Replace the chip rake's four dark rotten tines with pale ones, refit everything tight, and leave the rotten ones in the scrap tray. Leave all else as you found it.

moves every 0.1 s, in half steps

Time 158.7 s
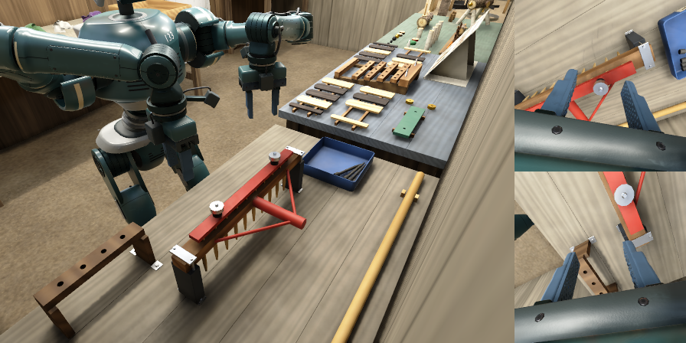C537 R458603385500600500565500424055e384536379 L502602446500600499597500526055e531565513

hold
hold
L500500500
hold
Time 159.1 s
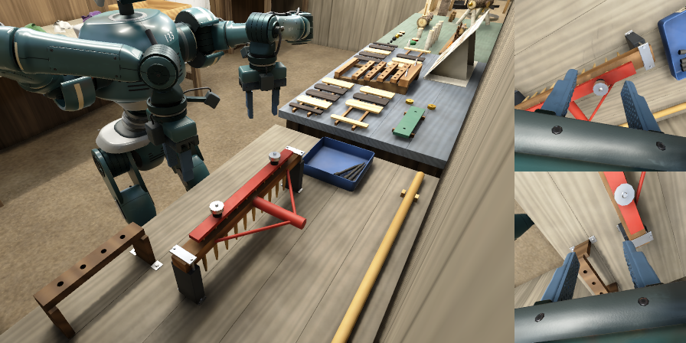C537 R458603385500600500564500424055e385536379 L502602446500600500597500526055e531565513

hold
hold
hold
hold
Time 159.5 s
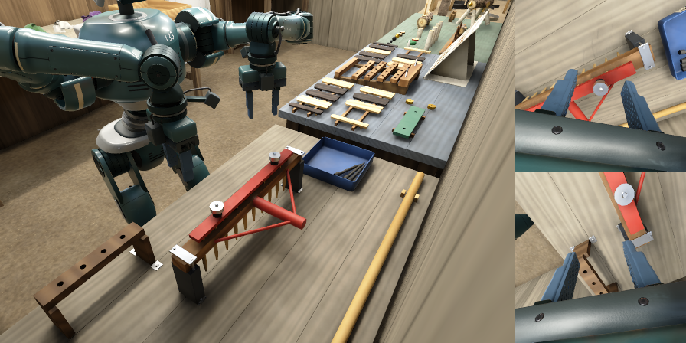C537 R459603385500600500564500424055e385536379 L502602446500600500597500526055e531565513

done
